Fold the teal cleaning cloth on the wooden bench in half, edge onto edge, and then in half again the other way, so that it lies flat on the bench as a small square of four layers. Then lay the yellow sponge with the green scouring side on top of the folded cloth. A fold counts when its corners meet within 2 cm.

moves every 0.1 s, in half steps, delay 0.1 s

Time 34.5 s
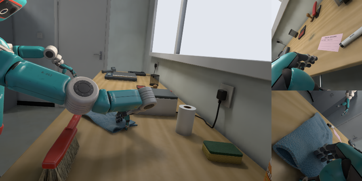C513 R491569400490599512434485574043t510504582i514557583m503557583r492558580l482559572e463533360 L409547484504600504419506442064t510508581i514432582m503430583r491430581l482433568e342515454

Rm500495500r500495500l500496500
Rt500504500i500495500m500495500r500495500l500496500
R493504497t499505500i500495500m500495500r500495500l500496500
Ri500495500m500495500r500495500l500496500
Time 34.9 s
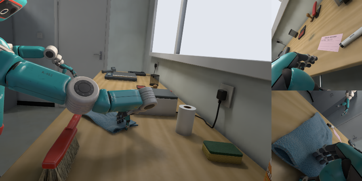C513 R491569399490599512434485574037t510505582i514551583m503552583r492551580l482553572e463533360 L409547484504600504419506442064t510508581i514432582m503430583r491430581l482433568e342515454

R494502499t500505500i500495500m500495500r500495500l500496500
Ri500495500m500495500r500495500l500496500
Rt500505500i500495500m500494500r500495500l500496500
R494504497t500506500i500494500m500494500r500495500l500496500
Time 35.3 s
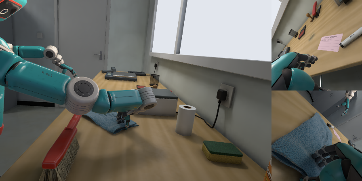C513 R491569400490599512434484574031t510506582i514547583m503548583r492545580l482548572e463533360 L409547484504600504419506442064t510508581i514432582m503430583r491430581l482433568e342515454

Ri500494500m500494500r500495500l500495500
Ri500493499m500494499r500495500l500495500
R496502497t501506500i500492499m500493499r500495500l500495500
Rt501507500i500492499m500493499r500494500l500494500
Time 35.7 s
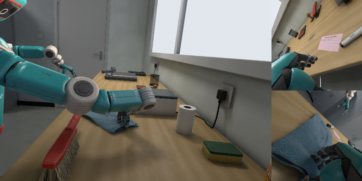C513 R491569400490599512434484574026t509507582i514543583m503543583r492539581l482542572e463533360 L409547484504600504419506442064t510508581i514432582m503430583r491430581l482433568e342515454

R496504497i500492500r500494500l500494500
Rt501508500i500497499m500494499r500494500l500494500
Rt500503500m500494500r501493499l500494500
Rm500494499r501493499l501494500
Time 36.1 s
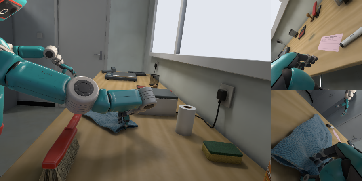C513 R491569400490599512434484573020t510509583i514540584m503538583r491535582l481535573e463533360 L409547484504600503419506442064t510508581i514432582m503430583r491430581l482433568e342515454

hold
Rt501523494i499488496m500495497r500499499l501500499
R497504493t504539483i499480491m501491495l500502499
Rt507545469i498474484m501488492r500500499l500501499
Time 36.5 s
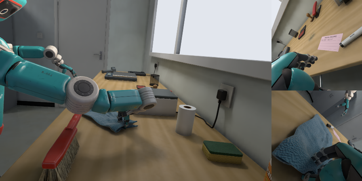C513 R491569400490599512434484573010t510516582i514536582m503534582r491531581l483530573e463533360 L409547484504600503419506442064t510508581i514432582m503430583r491430581l482433568e342515454

Rt507537472i498476485m500487493r500498499l499500500
Rt507535473r502493496
Ri498475484m500487493
Rt507536471i497474483m501486492l499501500
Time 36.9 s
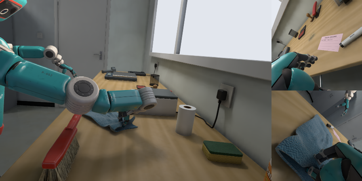C513 R491569400490599512434484573002t510522581i514534582m503533582r491531580l483529572e463533360 L409547484504600503419506442064t510508581i514432582m503430583r491430581l482433568e342515454

Rt507537471m501486492
Rt508537470i497473482m501486492
Rt508538470m502486492r501496498
Rt508539469i496473481m502486492
Rm502485492
R496498497t508539470i496475482m502486492l500501500
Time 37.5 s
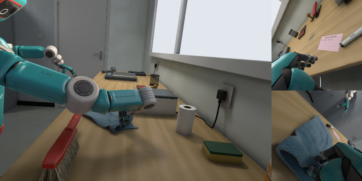C513 R491569400490599512434484574001t510520581i514533583m503531582r492528579l484529572e463533360 L409547484504600503419506442064t510508581i514432582m503430583r491430581l482433568e342515454

R494496497t505531483i498486492m501497497r499506501l496509502
R492492499t501507498i500506500m500515501r498517503l495521502
R490488500t500486501i500522501m500526500r499527502l498529500
R490484500t500481501i499521499m499523499r499523500
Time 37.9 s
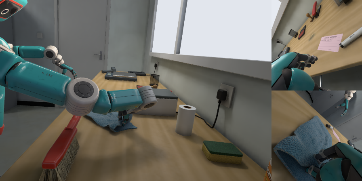C513 R491568400490599512434484574005t510523581i514537583m503539583r491538581l480540574e463534359 L409547484504600504419506442064t510508581i514432582m503430583r491430581l482433568e342515454

R492484499t500479501i499521498m499516499r501513499
R496486497t500491500i499509499m500505500r501506499
R499490494t500498500i500503500m500501500l500504499
R501492492t500501500
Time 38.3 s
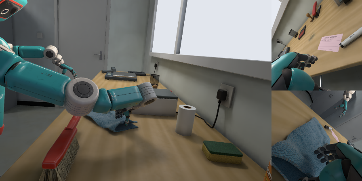C513 R490565400490599512434484574046t510503582i513559582m503558583r491557580l482556573e463533358 L409547484504600504419506442064t510508581i514432582m503430583r491430581l482433568e342515454

R501492492
R501492492t500501500i500499500
R501494492
R500496492
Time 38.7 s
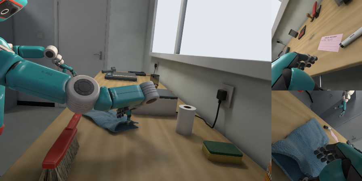C513 R492564399490599512434484574044t510504582i514558583m503557583r492558580l482559572e464532359 L409547484504600504419506442064t510508581i514432582m503430583r491430581l482433568e342515454

R497496493
hold
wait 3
R494500497t500501500i500499500m500499500r500499500
R495506493502502500500t500506500i500497500m500498500r500494500l500494500
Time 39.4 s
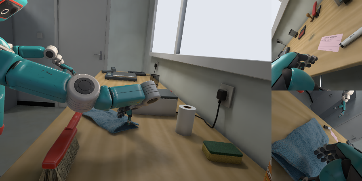C513 R493563398490599512434484574043t510504582i514557583m503557583r492558580l482559572e464531359 L409547484504600504419506442064t510508581i514432582m503430583r491430581l482433568e342515454

R498512489504504501500t501518498i500490500m500495500
R498516489506504501500t500508500i500495500m500498500r500494500l500495500
R495518493504504501500t500495500i500502500m500501500r500503500l500504500
R493518497m500502500
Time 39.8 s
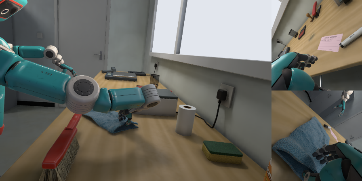C513 R493566397489598515436482574026t511516582i514550583m503554583r492552580l482553572e464532358 L409547484504600504419506442064t510508581i514432582m503430583r491430581l482433568e342515454

R492514500
R492508500t500497500
hold
hold
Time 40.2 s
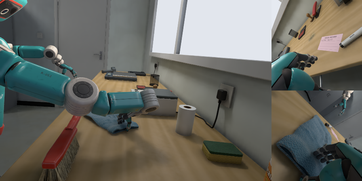C513 R493569397489598515437481575039t510506582i514555583m503556583r491556580l482558572e463533358 L409547484504600504419506442064t510508581i514432582m503430583r491430581l482433568e342515454

hold
Rt500505500i500495500m500495500r500495500l500497500
hold
R494504499i500495500m500495500r500495500l500497499
Rt500505500i500495500m500495500r500495500l500497499
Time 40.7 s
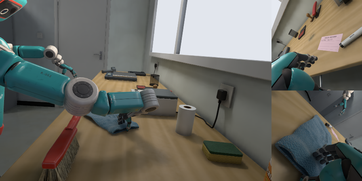C513 R493569397490598515437482575035t510507582i514552583m503552583r492552580l482555573e463533358 L409547484504600504419506442064t510508581i514432582m503430583r491430581l482433568e342515454

R494502499i500495500m500495500r500495500l500497500
Rt500501500i500495500m500495500r500495500l500495500
Ri500495500m500494500r500495500l500495500
Ri500494500m500494500r500495500l500496500
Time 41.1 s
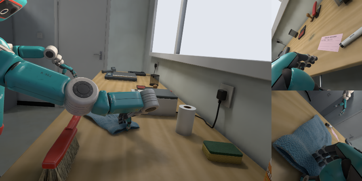C513 R493569397490598515436482575030t510508582i514547583m503548583r492546580l482550572e463533358 L409547484504600504419506442064t510508581i514432582m503430583r491430581l482433568e342515454

R494504497i500494500m500494500r500495500l500495500
R494504497i500493499m500494499r500495500l500495500
Ri500493499m500493499r500495500l500495500
Ri500493499m500493499r500494500l500495500
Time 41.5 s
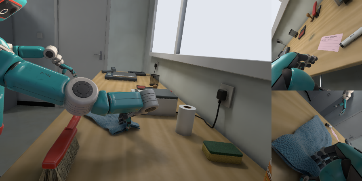C513 R492569397490598515436481575025t510507582i514542583m503542583r491540580l482544572e463533358 L409547484504600504419506442064t510508581i514432582m503430583r491430581l482433568e342515454

Ri500494500r500494500l500495500
Ri500494500m500494500r500494500l500495500
Ri500494499m500494500r500494500l500495500
Rt500501500i500492498m500494499r500494499l500495500
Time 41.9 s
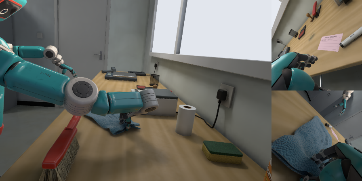C513 R492569397489598516436481575021t510506582i514537584m502537584r491534581l482538572e463533358 L409547484504600503419506442064t510508581i514432582m503430583r491430581l482433568e342515454

Ri500492497m500493499l500495500
R497504495i500494498m500493499l501495500
Rt500505500i500497499m500496500l501496500
Rt502524495i498492496m501496497r501499500
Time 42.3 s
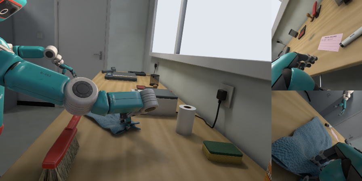C513 R492569397489598516436481575015t510506582i514531582m502531583r491529580l482532572e463533358 L409547484504600503419506442064t510508581i514432582m503430583r491430581l482433568e342515454

Rt505541483i497483489m502490493
Rt507546471i495478483m502486491
Rt507542471i494478483m502486492
hold
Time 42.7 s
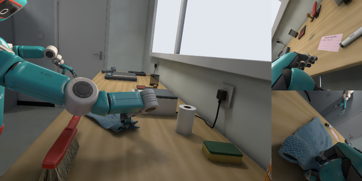C513 R492569397489598516436481575003t510517581i514529581m503529582r492529581l482530572e463533358 L409547484504600504419506442064t510508581i514432582m503430583r491430581l482433568e342515454

Rt507541470i495477482
Rt507541469
hold
R494494499
R489484502496500499500
R485474505494498499500
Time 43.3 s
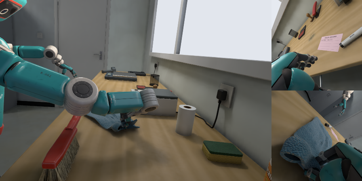C513 R492568397489598515437481575002t510517581i514529582m503528582r492529581l482530572e463533358 L409547484504600504419506442064t510508581i514432582m503430583r491430581l482433568e342515454

R482464507493498497500
R484462507494498497500
R486468508496500497500
R489480504496500499500
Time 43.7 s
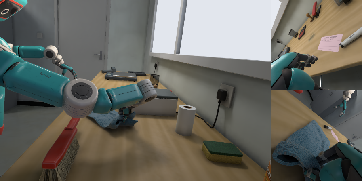C513 R490562399491599511435486575002t510517581i514529582m503528582r492529580l482530572e464533356 L409547484504600504419506442064t510508581i514432582m503430583r491430581l482433568e342515454

hold
R496496499
hold
hold
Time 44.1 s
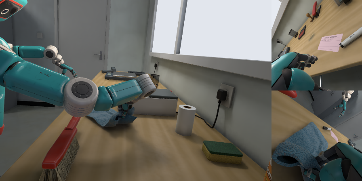C513 R489560400491599509435488575002t510517581i514529582m503528582r492529580l482530572e464533356 L409547484504600504419506442064t510508581i514432582m503430583r491430581l482433568e342515454

hold
R484486511495502495500
R471472527490504490500
R458460539485504485500
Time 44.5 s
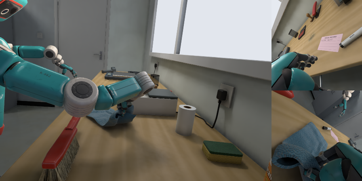C513 R488558402494600506436491576002t510517581i514529581m503528582r492529580l482530572e464533356 L409547484504600504419506442064t510508581i514432582m503430583r491430581l482433568e342515454

R450454550479504484500
R444464559477506481500
R440484562477506481500
R437504564477504481500
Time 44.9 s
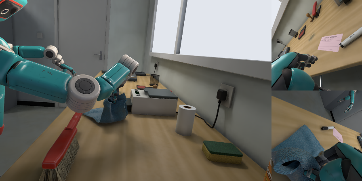C513 R478550413507599491439511578002t510517581i514529581m503528582r492529580l482530572e464532360 L409547484504600504419506442064t510508581i514432582m503430583r491430581l482433568e342515454

R440522562479504484500
R447540553482504486500
R455552543488504490500
R468548529491502492500
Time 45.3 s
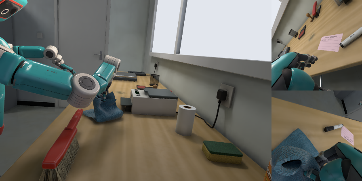C513 R466556425517596476443530577002t510516581i514528581m503527582r492528580l482530572e460533372 L409547484504600504419506442064t510508581i514432582m503430583r491430581l482433568e342515454

R480534519
R488516508498500498500
R496504499498500500500
R499500496
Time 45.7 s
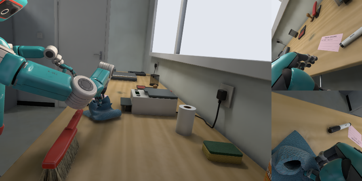C513 R463563429520594473445534576002t510516582i514528581m503527582r492528580l482530572e457535377 L409547484504600504419506442064t510508581i514432582m503430583r491430581l482433568e342515454

hold
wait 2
R501498496
R503498494
hold
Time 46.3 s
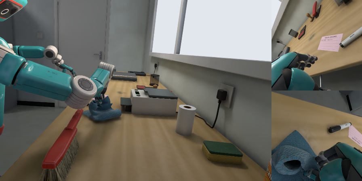C513 R463563429519594472444534576002t510516581i514528581m503527582r492528580l482530572e457535377 L409547484504600504419506442064t510508581i514432582m503430583r491430581l482433568e342515454

hold
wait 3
R496500501502500500500t507542470i495479483
R491500504504500503500t505536480i498487491m501497496r499506501l498505501
R491502504507500505500t501515496i500506500m499513500r498518502l497515502
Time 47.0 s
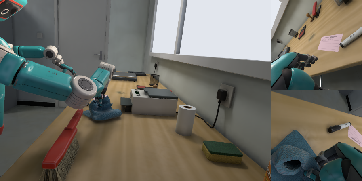C513 R463563430519594473444533576002t510516582i514528581m503527582r492529580l482530572e457535377 L409547484504600504419506442064t510508581i514432582m503430583r491430581l482433568e342515454

R493504503511500508500t500494501i501520502m499522501r500523500l499522500
R491504504514500511500t500490501i500522501m500522501
R488504508518500512500t500486501i499520499m502517500
R486504512518502512500t500493500i499509499m502507499r501504499l501505499
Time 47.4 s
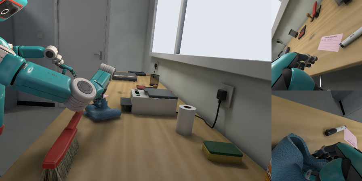C513 R461564432513597481442523579027t510513582i514549583m501550583r491551581l481551573e457537376 L409547484504600504419506442064t510508581i514432582m503430583r491430581l482433568e342515454

R483502515518502514500i500501500m501501500
R478500518518500514500r500501500
R478498522516500511500t500501500
R478494522513500508500m500499500
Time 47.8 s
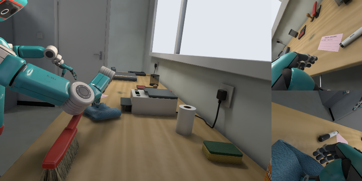C513 R457564436504600494442507581036t510508582i514553583m503554583r492553580l481554572e455540375 L409547484504600504419506442064t510508581i514432582m503430583r491430581l482433568e342515454

R480488521509500506500
R485470514509500506500
R491454504509500506500
R496444499507500505500
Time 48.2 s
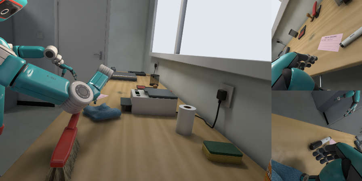C513 R454560441499600502441498581034t510509582i514553583m503553583r492553580l481554572e454540378 L409547484504600503419506442064t510508581i514432582m503430583r491430581l482433568e342515454

R498442498507500505500
R499464496
R499486496
hold
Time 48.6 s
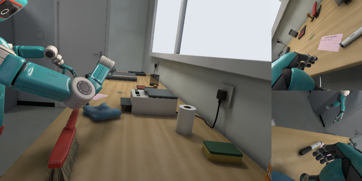C513 R453551441496600506442493581034t510509582i514553583m503553583r492553580l481554572e455537379 L409547484504600504419506442064t510508581i514432582m503430583r491430581l482433568e342515454

hold
Re504492501
Re511482494
Re518472491
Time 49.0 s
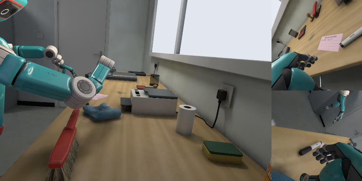C513 R453551441496600505442493581034t510509582i514553583m503553583r492553580l481554572e456536378 L409547484504600503419506442064t510508581i514432582m503430583r491430581l482433568e342515454

Re518466489
Re516466491
Re514464492
Re511466494
